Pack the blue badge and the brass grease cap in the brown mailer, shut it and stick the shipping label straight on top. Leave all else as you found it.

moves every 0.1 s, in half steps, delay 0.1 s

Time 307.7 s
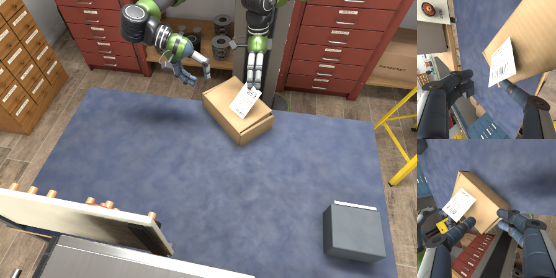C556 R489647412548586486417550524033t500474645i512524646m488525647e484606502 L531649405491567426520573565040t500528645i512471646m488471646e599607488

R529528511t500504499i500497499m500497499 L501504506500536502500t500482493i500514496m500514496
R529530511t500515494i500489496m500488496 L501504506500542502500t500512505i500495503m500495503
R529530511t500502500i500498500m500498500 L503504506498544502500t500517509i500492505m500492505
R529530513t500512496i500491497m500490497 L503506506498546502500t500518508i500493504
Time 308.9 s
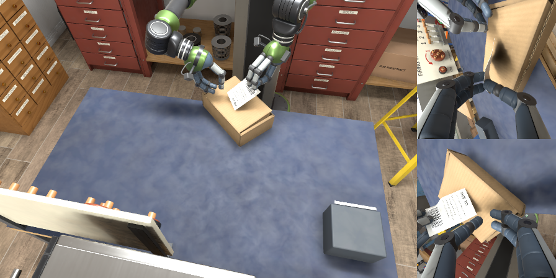C556 R502662417548587487417550524013t500485645i512515646m488515646e488607508 L531652407444565449554576537000t500503637i512492642m488491642e606606497

R509518505 L506508505500506500500t500493499i500509498m500510497
R506518503 L506506505t500491497i500510496m500511496
R504518502 L504506504t500489495i500512495m500514494
R504516502 L504504504t500488494i500513494m500515493
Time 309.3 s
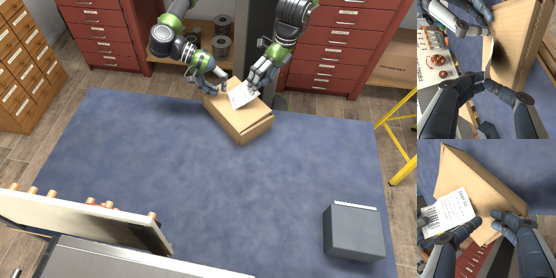C556 R504666417548586486417550524013t500484645i512515646m488514646e488607509 L532654408442565452556575534000t500503639i512492643m488492644e606606498

R502516502m500501501 Lt500487494i500514494m500515493
R502520502 L502502502t500487493i500514493m500516492
R502520502m500503502 L502504500t500486493i500515493m500517492
R502522500m500504502 L502506500t500485492i500516492
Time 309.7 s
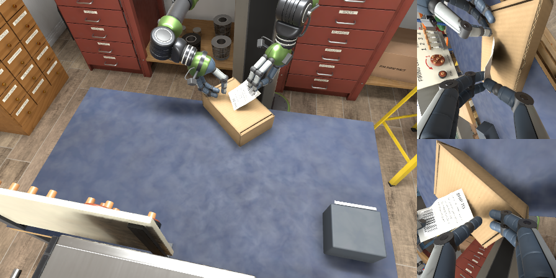C556 R504668417548586486417550524011t500484645i512513645m488512645e488607508 L532654408442565452556575534000t500503640i512493644m488492644e606606498

R504522500i500504502m500505502 L502506500i500517492m500518491
R504526500i500506503m500507503 Lt500484491i500517491m500519490
R506530501i500508504m500509504 L502504500i500518491m500520490
R506534501i500510505m500511505 Lt500483490
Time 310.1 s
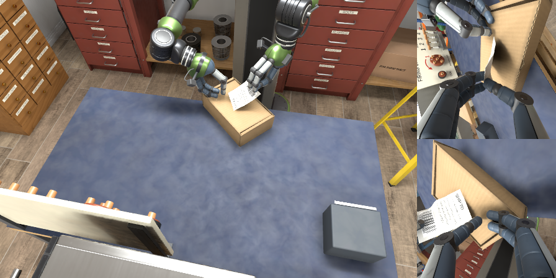C556 R503669417548587486417550523007t500484645i512508643m488508644e488607508 L532655408442565452556576534000t500502640i512493644m488492644e606606498

R508534499i500513506m500514505 Lt500482489i500519490m500521489
Ri500516507m500517506 L500502496
R510532499i500518508m500519507 Li500519489m500522488
Ri500521508m500521507 Lt500481489i500520489
